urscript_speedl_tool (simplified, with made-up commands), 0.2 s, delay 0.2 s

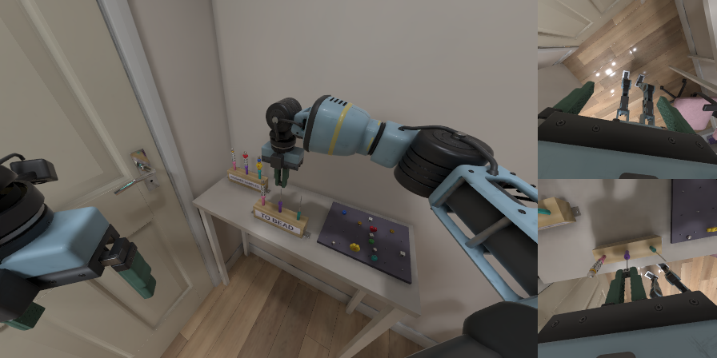R 39 342 445, 1 100 1, 89 0 -46, 11. L -210 241 85, 0 100 0, 97 0 26, 110. Base. Camera 1337, 0 60 80, 100 0 0

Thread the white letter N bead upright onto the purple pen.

right: speedl(in_tool([0.001, 0.001, 0.007, 0.00, 0.00, 0.00]), a=5)
right: rq_move(237)
left: speedl(in_tool([0.000, 0.000, 0.000, 0.00, 0.00, 0.00]), a=5)
left: rq_move(0)
set_base([0.000, 0.000, 0.00])
